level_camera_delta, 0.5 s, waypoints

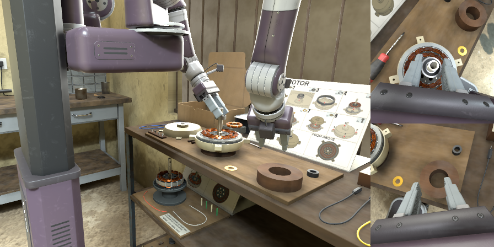R 231 213 674, 32 76 56, 87 -1 -48, 47. L 130 195 955, 54 77 -34, -53 -1 -85, 39. Base. Camera 352, 0 24 97, 100 -1 0

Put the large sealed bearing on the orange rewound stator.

R500500500 L500540500501499500490 B500500500
